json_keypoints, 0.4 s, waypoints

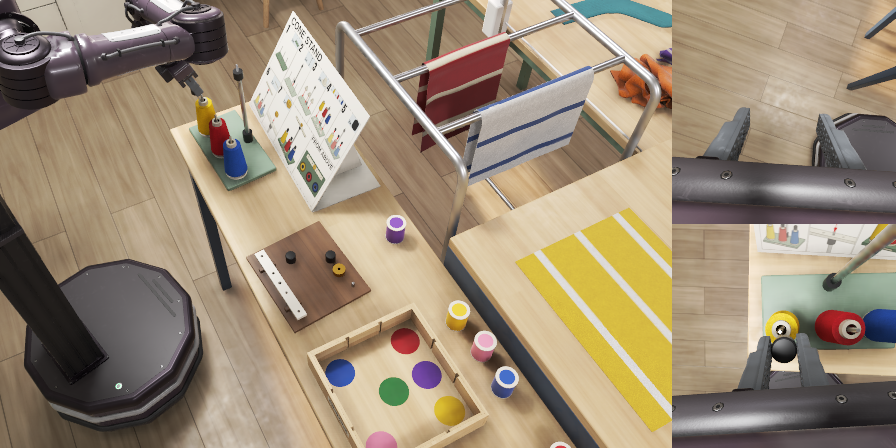R 459 -23 180, 33 -5 -94, -14 -99 1, 23. L 228 479 132, 42 0 -91, 0 -100 0, 64. Base. Camera -126 -1197 1327, 39 44 -81, 74 -67 0
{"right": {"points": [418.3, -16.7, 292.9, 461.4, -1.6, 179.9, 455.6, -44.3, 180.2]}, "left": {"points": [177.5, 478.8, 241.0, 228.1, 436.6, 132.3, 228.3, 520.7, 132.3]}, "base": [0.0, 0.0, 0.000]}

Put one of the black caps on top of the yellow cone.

{"right": {"points": [431.7, -14.4, 279.4, 475.6, -2.9, 167.0, 470.8, -37.9, 167.0]}, "left": {"points": [177.7, 478.6, 241.1, 228.3, 436.4, 132.4, 228.5, 520.6, 132.4]}}
